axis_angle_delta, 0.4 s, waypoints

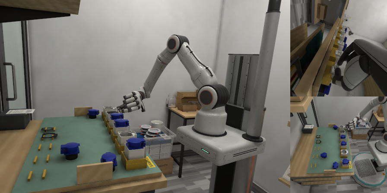R 406 -373 62, 96 0 -29, 5 99 14, 3, tips 24 49 155, 26 82 157, 9 64 89, -14 60 80, -31 60 73. Base. Camera 829 684 380, -48 -85 -19, -87 48 5

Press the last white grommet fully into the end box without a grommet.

position: 1.0 -0.2 0.2; gripper: 0.0; thumb: 0.1 0.5 -0.2; index: 0.1 -0.5 -0.3; middle: 0.0 -0.1 0.0; ring: 0.0 0.0 0.0; little: 0.1 0.0 0.1
base: 0.0 0.0 0.0
